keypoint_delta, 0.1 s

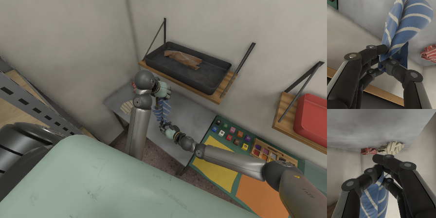R -5 717 378, -56 44 70, -77 4 -64, 0, tips 0 -7 146, 23 -5 143, 0 9 149, -23 -5 144. L 8 488 444, 33 83 45, -94 27 20, 0, tips 0 7 145, 23 1 145, 0 -10 148, -23 0 145. Base. Head 23 54. Camera 829, 0 81 58, 100 0 0

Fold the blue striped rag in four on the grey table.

R502498496502501501502501501t500515493i500500500m500487495r500499499 L499501500499500500499500500t500490495i500502499m500511495r500501499 B500500500 E499500
